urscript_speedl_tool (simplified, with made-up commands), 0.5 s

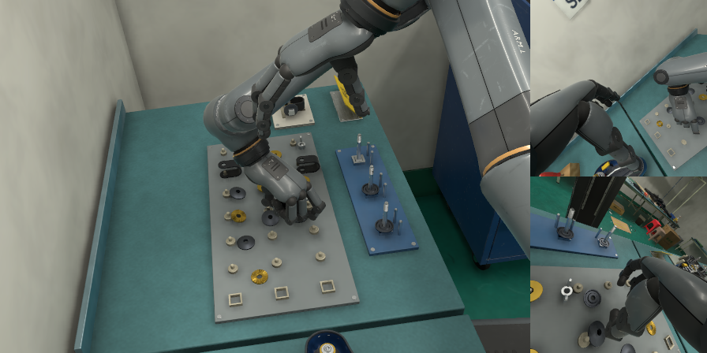R -13 714 692, 0 100 -2, 81 -1 -59, 25, tips 18 17 108, 27 75 109, 6 44 74, -13 40 66. L 26 385 550, 0 100 0, 100 0 -1, 96, tips 17 13 122, 29 -106 123, 6 -107 125, -18 -107 121. Camera 753, -6 66 75, 100 8 0

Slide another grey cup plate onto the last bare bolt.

right: speedl(in_tool([0.027, -0.005, 0.020, 0.00, 0.02, 0.02]), a=5)
right: rq_move(186)
right: set_thumb([0.000, 0.000, 0.000])
right: set_index([0.000, 0.000, 0.000])
right: set_middle([0.000, 0.000, 0.000])
right: set_ring([0.000, 0.000, 0.000])
left: speedl(in_tool([0.001, 0.000, 0.000, 0.00, 0.00, 0.00]), a=5)
left: rq_move(0)
left: set_thumb([0.000, 0.000, 0.000])
left: set_index([0.000, 0.000, 0.000])
left: set_middle([0.000, 0.000, 0.000])
left: set_ring([0.000, 0.000, 0.000])
